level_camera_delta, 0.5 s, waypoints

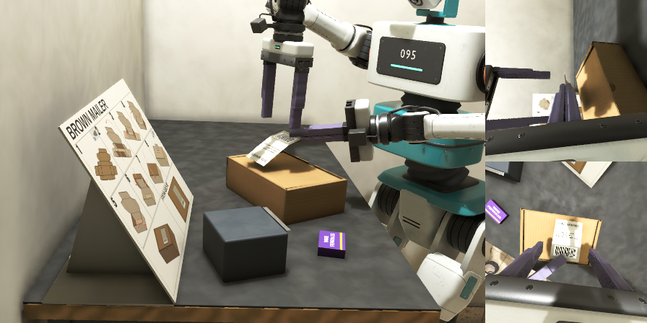R 93 244 1099, -3 100 -1, -50 0 87, 99. L 132 286 1112, -94 19 29, 23 96 14, 0. Camera 1282, 1 30 95, 100 -4 0

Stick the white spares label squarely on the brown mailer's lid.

R491523495500500500460 L509504502500500500499
